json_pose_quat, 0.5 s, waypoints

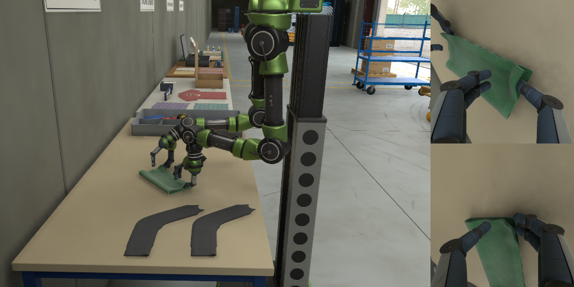R 527 -134 851, 37 19 -91, -76 -50 -41, 38, tips 0 -28 145, 12 27 146, -12 26 146. L 400 48 852, 43 -36 -83, -64 54 -56, 35, tips 0 26 145, 12 -27 146, -12 -27 147. Base. Camera 251 1595 1556, 0 -95 -32, -100 -1 2
{"right": {"position": [0.527, -0.134, 0.851], "rotation": [0.176, -0.857, 0.469, -0.118], "gripper": 0.038, "thumb": [0.000, -0.028, 0.145], "index": [0.012, 0.027, 0.146], "middle": [-0.012, 0.026, 0.146]}, "left": {"position": [0.400, 0.048, 0.852], "rotation": [0.123, -0.404, 0.868, -0.264], "gripper": 0.035, "thumb": [0.000, 0.026, 0.145], "index": [0.012, -0.027, 0.146], "middle": [-0.012, -0.027, 0.147]}, "base": [0.000, 0.000, 0.000]}

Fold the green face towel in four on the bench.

{"right": {"position": [0.526, -0.142, 0.855], "rotation": [0.143, -0.862, 0.476, -0.101], "gripper": 0.037, "thumb": [0.000, -0.027, 0.145], "index": [0.012, 0.026, 0.146], "middle": [-0.012, 0.027, 0.147]}, "left": {"position": [0.392, 0.052, 0.858], "rotation": [0.125, -0.403, 0.866, -0.269], "gripper": 0.039, "thumb": [0.000, 0.030, 0.145], "index": [0.012, -0.026, 0.146], "middle": [-0.012, -0.026, 0.146]}}
